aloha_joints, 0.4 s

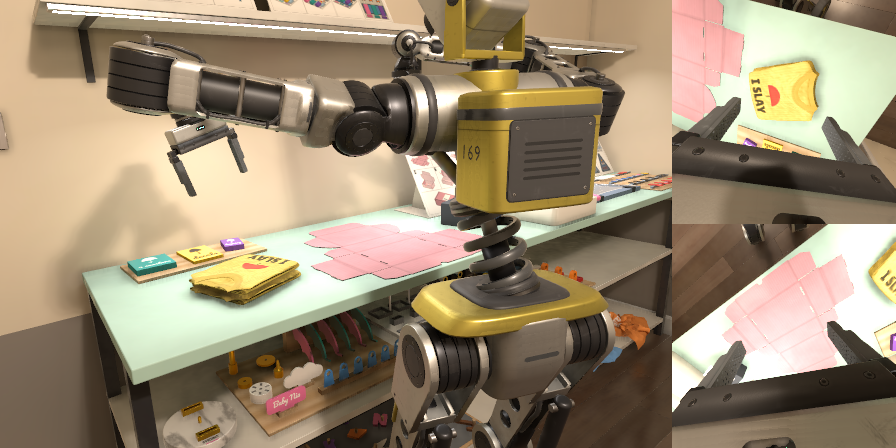R joints 111 19 -87 93 -69 98 -103, 402 -27 317, 0 0 -100, 0 100 0, 110. L joints 33 104 -26 105 120 -88 30, 327 430 261, 5 -29 -96, -36 89 -28, 110. Torso joints 439. Base. Camera -636 446 387, 94 -26 -24, -27 -96 -4
[0.571, 1.821, -0.458, 1.835, 2.086, -1.542, 0.528, 1.00, 1.939, 0.329, -1.518, 1.629, -1.209, 1.715, -1.805, 1.00, 0.439, 0.000, 0.000, 0.000]

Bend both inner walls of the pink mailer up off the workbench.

[0.850, 1.605, -0.739, 1.917, 2.019, -1.515, 0.746, 1.00, 1.939, 0.329, -1.519, 1.629, -1.209, 1.716, -1.806, 1.00, 0.439, 0.000, 0.000, 0.000]
